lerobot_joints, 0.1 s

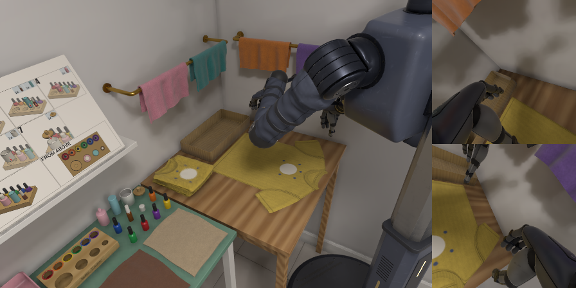R joints -18 -3 -35 127 -41 -87 44, 340 -82 176, -1 0 -100, 93 -37 0, 45, tips 15 17 125, 21 77 126, 4 77 126, -12 77 122, -28 79 109. L joints 35 11 -47 85 6 -76 46, 593 45 179, 0 0 -100, -100 0 0, 96, tips 15 12 123, 21 -106 124, 4 -106 125, -13 -107 122, -28 -104 102. Torso joints 886. Base. Camera -395 724 858, 75 -32 -58, -44 -89 -8
{"right_j1.pos": -18.4, "right_j2.pos": -2.9, "right_j3.pos": -35.2, "right_j4.pos": 127.2, "right_j5.pos": -41.1, "right_j6.pos": -87.5, "right_j7.pos": 44.3, "right_grip.pos": 47, "right_thumb_x.pos": 15.2, "right_thumb_y.pos": 16.8, "right_thumb_z.pos": 124.5, "right_index_x.pos": 21.0, "right_index_y.pos": 76.7, "right_index_z.pos": 125.7, "right_middle_x.pos": 4.0, "right_middle_y.pos": 77.0, "right_middle_z.pos": 125.6, "right_ring_x.pos": -12.4, "right_ring_y.pos": 77.5, "right_ring_z.pos": 121.8, "right_little_x.pos": -27.5, "right_little_y.pos": 79.4, "right_little_z.pos": 109.5, "left_j1.pos": 34.9, "left_j2.pos": 10.9, "left_j3.pos": -47.2, "left_j4.pos": 85.4, "left_j5.pos": 6.0, "left_j6.pos": -76.0, "left_j7.pos": 46.5, "left_grip.pos": 100, "left_thumb_x.pos": 15.0, "left_thumb_y.pos": 12.0, "left_thumb_z.pos": 123.1, "left_index_x.pos": 21.1, "left_index_y.pos": -105.6, "left_index_z.pos": 124.2, "left_middle_x.pos": 4.0, "left_middle_y.pos": -106.2, "left_middle_z.pos": 125.3, "left_ring_x.pos": -12.6, "left_ring_y.pos": -106.9, "left_ring_z.pos": 121.5, "left_little_x.pos": -28.1, "left_little_y.pos": -104.4, "left_little_z.pos": 102.2, "t1.pos": 885.5, "forward.pos": 0.0, "left.pos": 0.0, "turn_left.pos": 0.0}

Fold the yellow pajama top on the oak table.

{"right_j1.pos": -18.6, "right_j2.pos": -2.9, "right_j3.pos": -35.1, "right_j4.pos": 127.2, "right_j5.pos": -41.2, "right_j6.pos": -87.3, "right_j7.pos": 44.4, "right_grip.pos": 47, "right_thumb_x.pos": 15.3, "right_thumb_y.pos": 16.4, "right_thumb_z.pos": 124.5, "right_index_x.pos": 20.9, "right_index_y.pos": 76.0, "right_index_z.pos": 125.5, "right_middle_x.pos": 4.0, "right_middle_y.pos": 77.3, "right_middle_z.pos": 125.4, "right_ring_x.pos": -12.5, "right_ring_y.pos": 76.9, "right_ring_z.pos": 121.8, "right_little_x.pos": -27.5, "right_little_y.pos": 79.0, "right_little_z.pos": 109.5, "left_j1.pos": 34.8, "left_j2.pos": 11.0, "left_j3.pos": -47.3, "left_j4.pos": 85.4, "left_j5.pos": 5.9, "left_j6.pos": -75.9, "left_j7.pos": 46.5, "left_grip.pos": 100, "left_thumb_x.pos": 15.0, "left_thumb_y.pos": 12.0, "left_thumb_z.pos": 123.1, "left_index_x.pos": 21.1, "left_index_y.pos": -105.6, "left_index_z.pos": 124.2, "left_middle_x.pos": 4.0, "left_middle_y.pos": -106.2, "left_middle_z.pos": 125.3, "left_ring_x.pos": -12.6, "left_ring_y.pos": -106.9, "left_ring_z.pos": 121.5, "left_little_x.pos": -28.2, "left_little_y.pos": -104.4, "left_little_z.pos": 102.2, "t1.pos": 859.9, "forward.pos": 0.0, "left.pos": 0.0, "turn_left.pos": 0.0}
